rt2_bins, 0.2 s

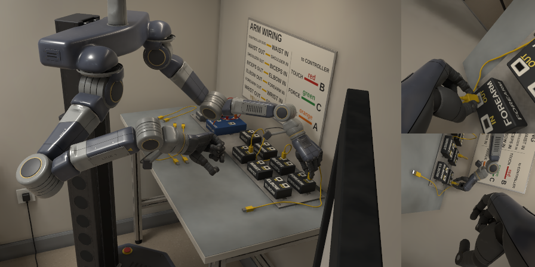R 460 -237 1053, 85 0 -53, 0 100 0, 23, tips 16 20 106, 16 74 107, 7 43 74, -10 40 66, -22 39 60. L 691 132 872, 27 12 -95, -64 77 -8, 2, tips 14 -34 124, 16 -58 126, 6 -45 63, -10 -43 56, -22 -42 51. Base. Camera 689 -1225 1637, -26 86 -43, 95 30 3

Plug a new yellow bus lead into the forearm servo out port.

0 128 128 128 128 128 128 192 128 128 128 128 128 128 128 128 128 128 128 128 128 128 128 128 128 127 123 123 128 255 128 128 128 128 128 128 128 128 128 128 128 128 128 128 128 128 128 128
